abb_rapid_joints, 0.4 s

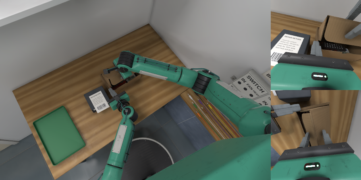R joints 44 16 -61 83 36 -84 -47, 628 -44 1001, 23 5 -97, 96 17 23, 46. L joints 2 1 -40 85 -63 -52 77, 573 37 940, 91 16 -38, 18 -98 0, 0. Torso joints 905. Camera 241 116 1839, 29 -22 -93, -42 -90 8
T_ROB_R: MoveAbsJ [43.8,16.0,-61.0,83.1,35.8,-84.1,-46.7], vmax, fine, tool0;
T_ROB_R: g_MoveTo 45.9;
T_ROB_L: MoveAbsJ [2.1,0.6,-40.4,84.8,-63.0,-51.9,77.4], vmax, fine, tool0;
T_ROB_L: g_MoveTo 0.0;
Set_torso [905.0];

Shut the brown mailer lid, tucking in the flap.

T_ROB_R: MoveAbsJ [39.9,18.7,-62.9,87.8,26.6,-76.1,-42.7], vmax, fine, tool0;
T_ROB_R: g_MoveTo 44.6;
T_ROB_L: MoveAbsJ [2.2,0.6,-40.3,84.2,-63.0,-51.6,77.8], vmax, fine, tool0;
